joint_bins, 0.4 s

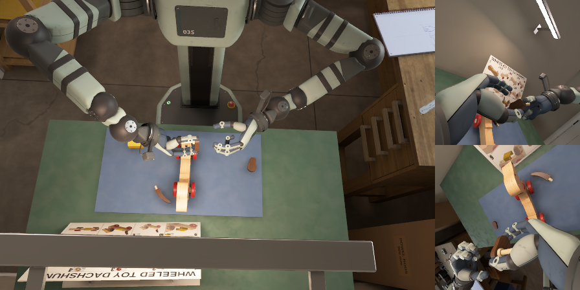R joints 115 42 59 107 21 -31 69, 470 -11 235, -15 99 -7, 17 -4 -98, 45, tips 13 6 105, 20 63 106, 5 64 105, -8 36 47. L joints 89 65 61 129 -26 7 -19, 453 53 266, 0 -100 -1, -100 0 -1, 42, tips 13 -12 105, 20 -66 105, 5 -67 105, -8 -34 55. Torso joints 791. Base. Camera 752 6 1065, -32 6 -95, -1 100 6

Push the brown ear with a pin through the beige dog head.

126 133 143 150 125 148 183 98 128 128 128 128 128 128 128 128 128 128 128 128 128 128 128 128 128 128 128 131 128 128 128 128 128 128 128 128 128 128 128 128 128 128 128 128
